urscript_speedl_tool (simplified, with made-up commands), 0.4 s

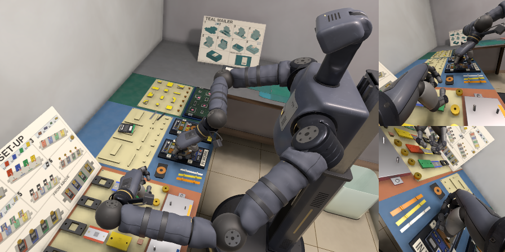R 55 760 691, -2 100 2, -99 -2 -17, 3, tips 17 34 107, 18 61 109, 7 43 74, -10 40 66, -21 40 59. L -60 718 525, 46 78 43, 21 38 -90, 6, tips 17 -32 106, 18 -62 108, 7 -44 75, -10 -40 66, -21 -39 59. Base. Camera 790, 7 65 76, 99 -10 0

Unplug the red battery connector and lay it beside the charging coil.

right: speedl(in_tool([-0.053, 0.009, 0.002, 0.03, 0.02, -0.70]), a=5)
right: rq_move(248)
right: set_thumb([0.000, 0.000, 0.000])
right: set_index([0.000, 0.000, 0.000])
right: set_middle([0.000, 0.000, 0.000])
right: set_ring([0.000, 0.000, 0.000])
right: set_little([0.000, 0.000, 0.000])
left: speedl(in_tool([0.000, 0.000, 0.000, 0.00, 0.00, 0.00]), a=5)
left: rq_move(240)
left: set_thumb([0.000, 0.000, 0.000])
left: set_index([0.000, 0.000, 0.000])
left: set_middle([0.000, 0.000, 0.000])
left: set_ring([0.000, 0.000, 0.000])
left: set_little([0.000, 0.000, 0.000])
set_base([0.000, 0.000, 0.000])
